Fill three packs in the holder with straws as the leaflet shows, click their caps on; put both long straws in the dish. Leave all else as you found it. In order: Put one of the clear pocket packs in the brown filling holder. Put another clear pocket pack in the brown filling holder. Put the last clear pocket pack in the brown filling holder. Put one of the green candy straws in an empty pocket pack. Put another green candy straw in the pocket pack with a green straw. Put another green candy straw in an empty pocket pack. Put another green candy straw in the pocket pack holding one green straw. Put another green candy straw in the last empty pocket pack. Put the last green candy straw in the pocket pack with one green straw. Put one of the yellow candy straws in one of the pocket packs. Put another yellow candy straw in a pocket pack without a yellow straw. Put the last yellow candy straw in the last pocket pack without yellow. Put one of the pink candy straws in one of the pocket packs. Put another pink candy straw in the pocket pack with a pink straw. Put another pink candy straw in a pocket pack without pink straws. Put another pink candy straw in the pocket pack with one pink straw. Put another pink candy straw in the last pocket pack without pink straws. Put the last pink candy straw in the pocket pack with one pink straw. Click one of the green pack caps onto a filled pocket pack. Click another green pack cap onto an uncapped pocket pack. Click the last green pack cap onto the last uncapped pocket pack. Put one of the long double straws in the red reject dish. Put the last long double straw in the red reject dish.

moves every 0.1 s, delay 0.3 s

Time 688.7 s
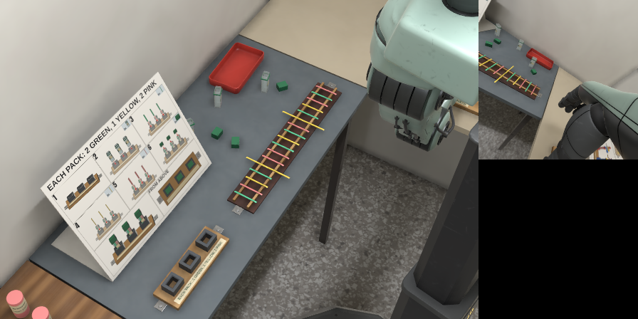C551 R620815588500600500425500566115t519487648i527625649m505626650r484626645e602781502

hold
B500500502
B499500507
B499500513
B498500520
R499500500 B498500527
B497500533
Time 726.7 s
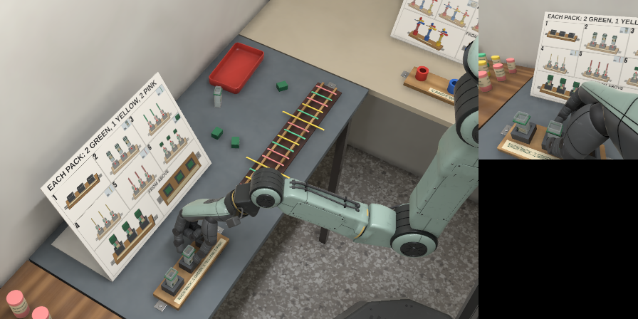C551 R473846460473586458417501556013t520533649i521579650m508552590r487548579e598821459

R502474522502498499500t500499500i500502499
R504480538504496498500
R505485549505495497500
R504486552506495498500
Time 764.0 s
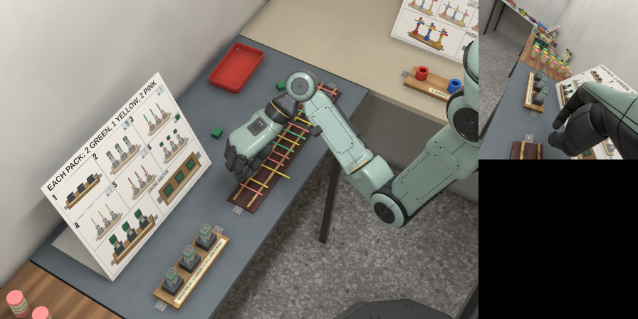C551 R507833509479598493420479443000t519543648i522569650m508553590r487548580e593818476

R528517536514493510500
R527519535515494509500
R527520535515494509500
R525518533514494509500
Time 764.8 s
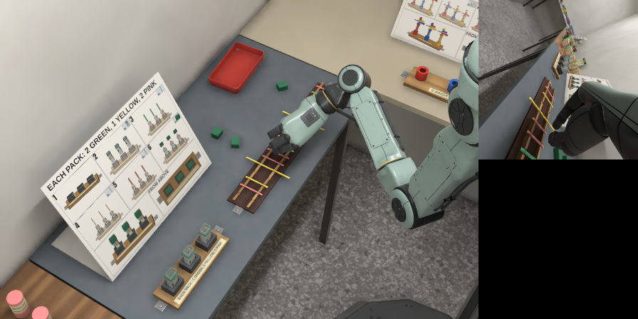C551 R530846542449582525441487421000t519543648i522569650m508553590r487548580e604819476

R501502501501500500500
hold
hold
R499505500
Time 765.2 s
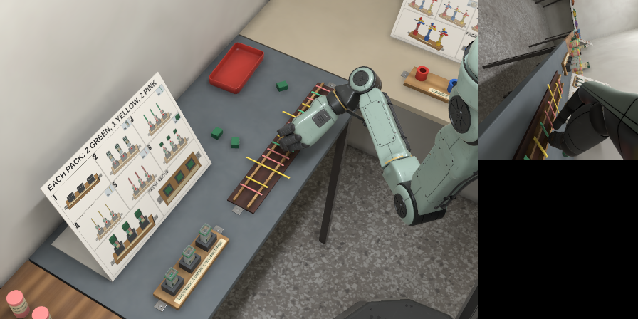C551 R534851548443577530444491417000t519543648i522569650m508553590r487548580e605819477

R498510500
R499512500
R500510500t500501500
R501506500i500499500
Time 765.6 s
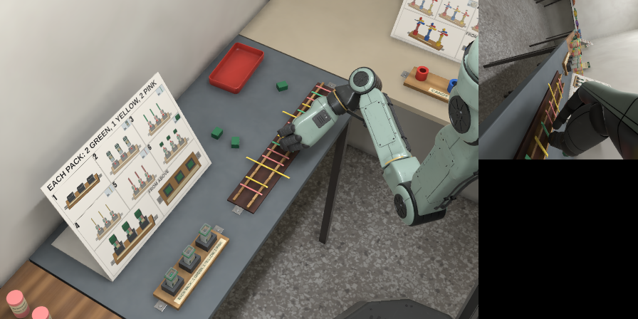C551 R534852548443576530444491417000t519543648i522569650m508553590r487548580e605819477

R500503500t500503499i500497499m500499497r500501498
Rt500501500i500498500m500499500r499500500
Rt501502500i500499500m500500499r500500499
Rt501502500i500499500m500500498r500500498
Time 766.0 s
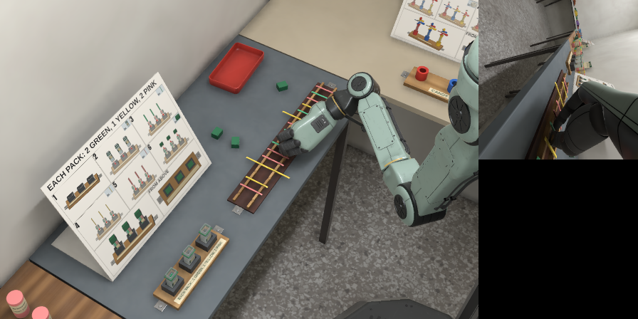C551 R534856548443576530445491417000t519544648i522569650m508553590r487548580e605819477

Rt501503499i500498499m500500496r500500497
Rm500500496r500500497
Rm500500497r500501497
Rm500500498
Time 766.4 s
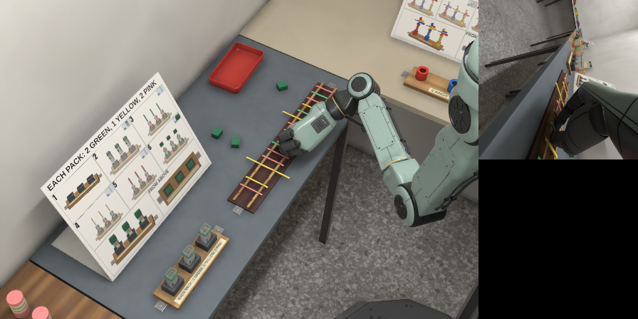C551 R534856548443576530444491417000t518545648i522567650m508552588r487549578e605819477

hold
Rm500500499r500500499
hold
hold
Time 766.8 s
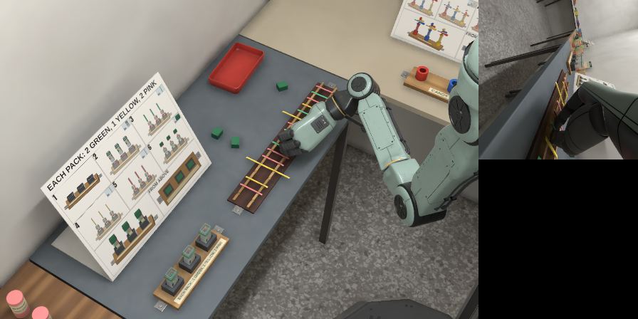C551 R534856548443576530444491417000t518546648i522567649m508552584r486549574e605819477

R500494501498501501500
R501487501496501502500
R501484501496500503500t501502500
R500486501496499503500
R500491501
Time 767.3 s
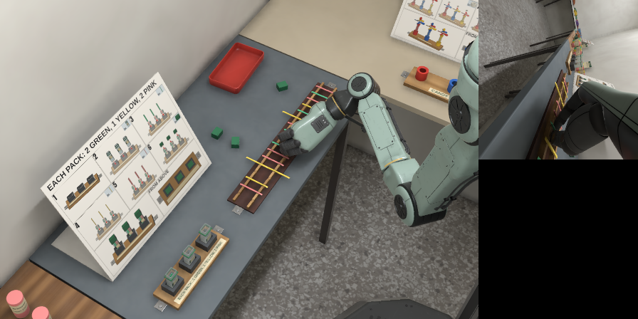C551 R534855548443576530444490418000t519546648i522567649m508553583r486549573e605819477

hold
hold
hold
R497498496498501499500
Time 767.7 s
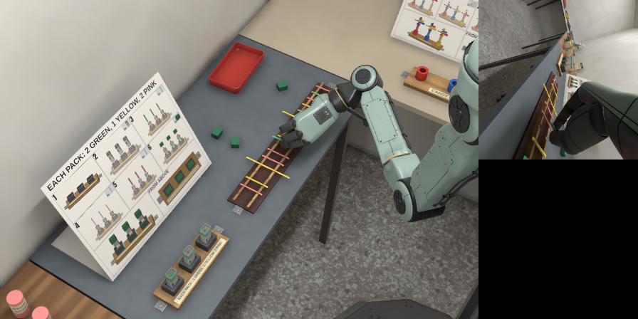C551 R534850549440576525445484418000t519546648i522567649m508553583r486549573e605819479

R493496492496502497500
R487494486493503495500
R481492480490504492500
R478489475488505491500
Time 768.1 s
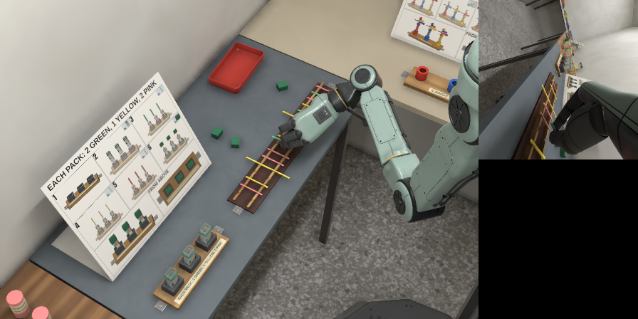C551 R533849547441577524444483419000t519546648i522567649m508553583r486549573e605819479

R476488473487506490500
R475489473487506490500
R475489474487506490500
R476489474486506490500
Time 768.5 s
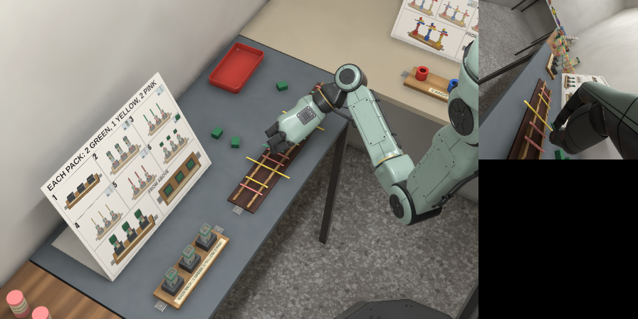C551 R524845536455588514434478428000t519546648i522567649m508553583r486549573e601819478

R476489473486506490500
R475490473486505491500t500502500
R475490473486505491500
R475491473486506490500t500502499
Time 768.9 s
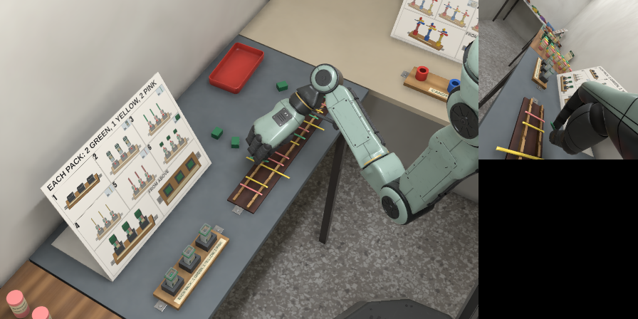C551 R515841525469595500425476438000t519546648i522567649m508553583r486549573e598818479

R475491473487506490500i500498500
R475491474487506490500
R476492474486506490500
R476492474486506491500
